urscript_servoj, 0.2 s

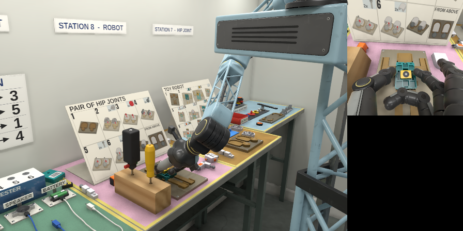R joints 19 103 30 127 -9 -86 36, 487 214 50, 73 23 -65, 35 -93 6, 43, tips 0 -35 175, 30 90 178, 0 31 178, -30 -25 119. Torso joints 820. Camera -384 599 510, 87 -42 -27, -43 -90 1
servoj([0.3340, 1.8006, 0.5176, 2.2124, -0.1490, -1.4930, 0.6201])
rq_move(183)
set_thumb([0.000, -0.035, 0.175])
set_index([0.030, 0.090, 0.178])
set_middle([0.000, 0.031, 0.178])
set_ring([-0.030, -0.025, 0.119])
set_torso([0.820])

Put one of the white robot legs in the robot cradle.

rq_move(186)
set_thumb([0.000, -0.033, 0.176])
